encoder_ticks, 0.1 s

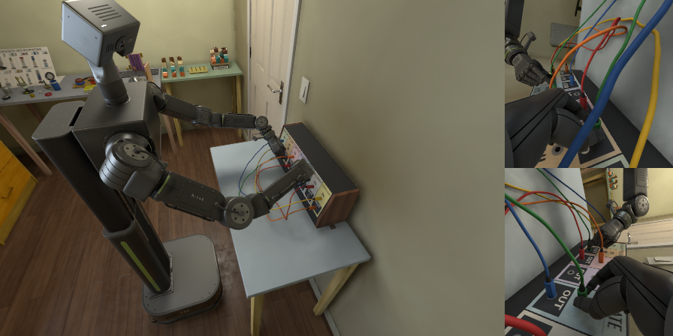R joints 50 19 -45 62 75 -52 -92, 659 -70 147, 58 8 -81, -10 99 3, 2, tips 19 29 104, 13 50 104, 6 38 52, -9 36 47, -19 35 42. L joints 44 22 -40 56 83 -52 -110, 651 134 91, 60 -9 -79, 12 99 -2, 2, tips 18 -28 104, 13 -49 105, 6 -38 53, -8 -36 47, -19 -35 43. Torso joints 812. Base. Camera 238 -688 851, 21 70 -68, 96 -28 1
2615,2262,1537,2754,2905,1454,1006,2,19,29,104,13,50,104,6,38,52,-9,36,47,-19,35,42,2550,2299,1592,2685,2997,1461,800,2,18,-28,104,13,-49,105,6,-38,53,-8,-36,47,-19,-35,43,812,0,0,2048

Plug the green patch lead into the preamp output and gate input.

2608,2272,1536,2775,2897,1457,1020,3,19,29,104,13,50,104,6,38,52,-9,37,47,-18,35,42,2539,2309,1592,2709,2990,1468,815,4,18,-28,104,14,-51,105,6,-37,53,-9,-37,47,-18,-35,43,811,1,0,2048
